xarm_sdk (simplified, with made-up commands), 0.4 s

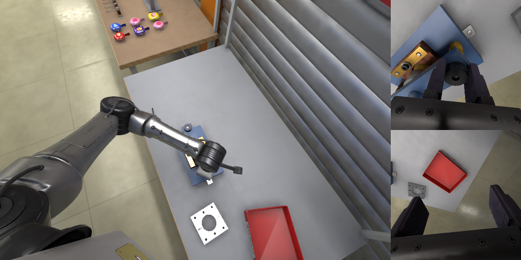R 411 -358 426, 0 0 -100, 0 -100 0, 94. L 351 66 119, 0 0 -100, -99 -13 0, 31. Base. Head 33 66. Camera 210 32 799, 34 22 -91, 54 -84 0
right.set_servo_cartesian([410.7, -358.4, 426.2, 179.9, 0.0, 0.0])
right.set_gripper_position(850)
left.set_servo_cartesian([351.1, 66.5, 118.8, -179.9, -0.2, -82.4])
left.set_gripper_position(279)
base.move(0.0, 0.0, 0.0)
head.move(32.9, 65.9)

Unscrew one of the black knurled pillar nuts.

right.set_servo_cartesian([411.3, -358.1, 426.3, 179.9, 0.0, 0.0])
left.set_servo_cartesian([351.9, 67.9, 120.4, -179.9, -0.2, -82.6])
left.set_gripper_position(415)
head.move(32.8, 65.9)
